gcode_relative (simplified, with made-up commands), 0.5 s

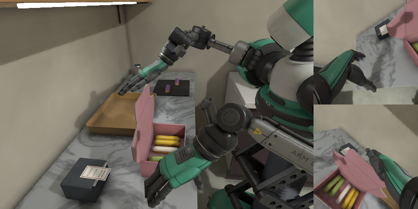R 534 -48 271, 5 11 -99, 100 2 5, 29, tips 55 104 74, 27 144 97, 5 153 102, -18 144 97, -40 123 85. L 485 257 183, 1 0 -100, -100 -5 -1, 96, tips 15 12 123, 21 -106 124, 4 -106 125, -13 -107 122, -28 -104 102. Base. Camera 523 535 564, -2 -88 -48, -100 5 -5

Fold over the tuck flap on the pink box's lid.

T1 G91 G1 X-18.3 Y7.0 Z-49.8 A-1.1 B-3.6 C0.2 S29.6
T1 M100 (thumb) 1.0 0.0 0.1
